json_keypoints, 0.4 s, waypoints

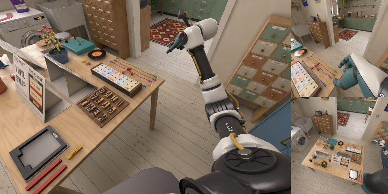R 593 -457 334, 44 43 -79, 70 -71 0, 23, tips 15 20 125, 15 73 125, 6 44 74, -10 40 66, -21 39 60. Base. Head -27 47. Camera 72 -43 671, 59 -31 -74, -45 -89 1
{"arm": {"points": [540.1, -508.2, 429.1, 577.4, -441.4, 334.2, 607.9, -472.1, 334.4], "thumb": [15.0, 20.1, 124.9], "index": [15.3, 73.1, 125.2], "middle": [6.0, 43.6, 74.3], "ring": [-9.6, 40.0, 66.0], "little": [-21.4, 39.1, 59.6]}, "base": [0.0, 0.0, 0.000], "head": [-0.472, 0.815]}

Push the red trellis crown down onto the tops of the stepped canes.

{"arm": {"points": [541.5, -506.9, 429.0, 578.7, -440.1, 334.0, 609.1, -470.8, 334.2], "thumb": [14.9, 20.2, 124.9], "index": [15.1, 73.5, 125.2], "middle": [5.7, 43.8, 73.8], "ring": [-9.6, 40.3, 65.3], "little": [-21.7, 39.1, 59.3]}, "base": [51.7, -107.5, 0.169]}
